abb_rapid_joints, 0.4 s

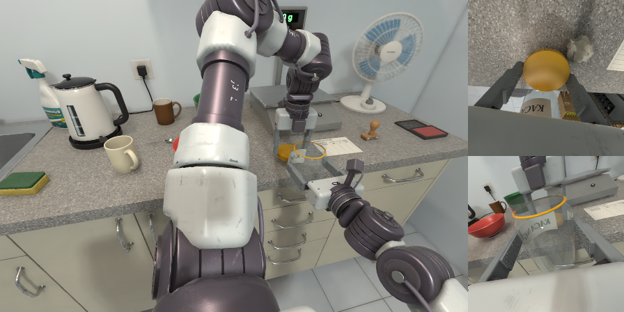R joints 67 -23 -86 73 -8 -8 -113, 368 485 78, 0 100 -7, 100 0 0, 93. L joints -16 131 -16 89 -53 40 2, 375 601 44, 0 0 -100, 98 -18 0, 81. Torso joints 616. Camera 74 90 433, 18 79 -59, 97 -23 0
T_ROB_R: MoveAbsJ [67.4,-22.8,-85.6,73.2,-7.9,-7.6,-113.5], vmax, fine, tool0;
T_ROB_R: g_MoveTo 93.0;
T_ROB_L: MoveAbsJ [-16.3,131.0,-16.1,88.7,-53.1,39.6,2.1], vmax, fine, tool0;
T_ROB_L: g_MoveTo 81.0;
Set_torso [615.7];

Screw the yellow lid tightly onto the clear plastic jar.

T_ROB_R: MoveAbsJ [67.4,-22.8,-85.6,73.1,-7.9,-7.5,-113.4], vmax, fine, tool0;
T_ROB_R: g_MoveTo 87.2;
T_ROB_L: MoveAbsJ [-14.1,137.7,-14.6,80.9,-63.4,50.2,15.8], vmax, fine, tool0;
T_ROB_L: g_MoveTo 73.0;
